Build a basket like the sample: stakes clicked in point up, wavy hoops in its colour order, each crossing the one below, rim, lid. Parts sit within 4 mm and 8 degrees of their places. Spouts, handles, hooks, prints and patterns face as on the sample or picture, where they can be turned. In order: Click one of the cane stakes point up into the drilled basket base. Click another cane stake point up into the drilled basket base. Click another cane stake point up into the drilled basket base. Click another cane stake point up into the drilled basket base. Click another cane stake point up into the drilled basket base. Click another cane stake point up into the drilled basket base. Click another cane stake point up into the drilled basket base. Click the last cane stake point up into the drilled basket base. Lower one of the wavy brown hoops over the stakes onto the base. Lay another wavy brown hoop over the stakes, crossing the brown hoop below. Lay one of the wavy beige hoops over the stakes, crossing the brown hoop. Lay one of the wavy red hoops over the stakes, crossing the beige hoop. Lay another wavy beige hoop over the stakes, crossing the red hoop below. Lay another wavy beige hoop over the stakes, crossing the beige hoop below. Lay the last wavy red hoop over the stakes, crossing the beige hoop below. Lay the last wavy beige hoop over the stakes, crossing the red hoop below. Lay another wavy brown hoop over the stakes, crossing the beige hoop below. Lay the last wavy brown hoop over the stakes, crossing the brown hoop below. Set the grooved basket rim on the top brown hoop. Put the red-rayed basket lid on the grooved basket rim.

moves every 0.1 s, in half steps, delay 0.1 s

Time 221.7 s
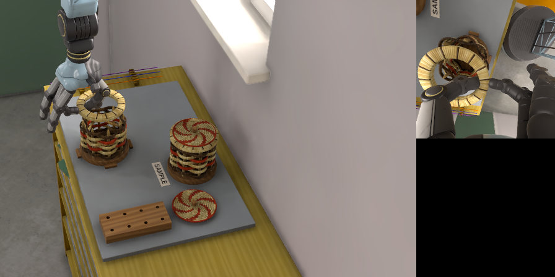C541 R431792603498600500415498448014t500477657i530595676m500515659r470595676e438610578

R508516485
R503506494500498500500e504504500
Re504502495
hold
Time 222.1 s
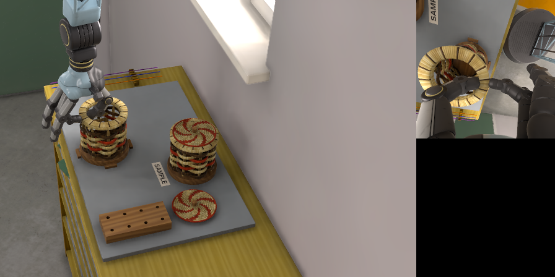C541 R432794600497600500415498447014t500477657i530595676m500515659r470595676e438611579

hold
hold
hold
R500504500495500498500
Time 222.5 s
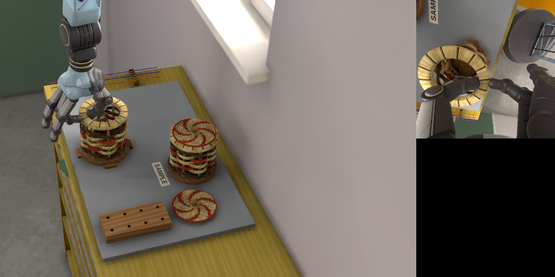C541 R432794600498600499415498447014t500477657i530595676m500515659r470595676e438611579

R498510501490498498500
R498512501491498500500
R500512500
R499514498
